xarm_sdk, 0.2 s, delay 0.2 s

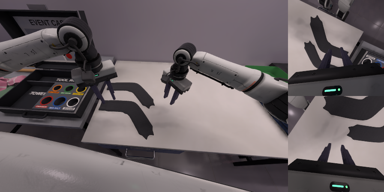R 482 -55 929, 0 0 -100, 71 70 0, 42. L 365 229 1009, 0 0 -100, -64 77 0, 36. Base. Head 12 52. Camera 143 16 1360, 60 13 -79, 21 -98 0
right.set_servo_cartesian([481.5, -55.2, 928.8, -179.9, -0.2, 134.5])
right.set_gripper_position(279)
left.set_servo_cartesian([364.7, 229.2, 1009.2, -179.8, 0.0, -140.5])
left.set_gripper_position(242)
base.move(0.0, 0.0, 0.0)
head.move(12.0, 52.0)

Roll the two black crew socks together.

right.set_servo_cartesian([492.2, -8.4, 905.1, -180.0, 0.0, 133.7])
left.set_servo_cartesian([353.9, 252.5, 1010.3, -179.8, 0.1, -144.8])
head.move(12.1, 51.9)
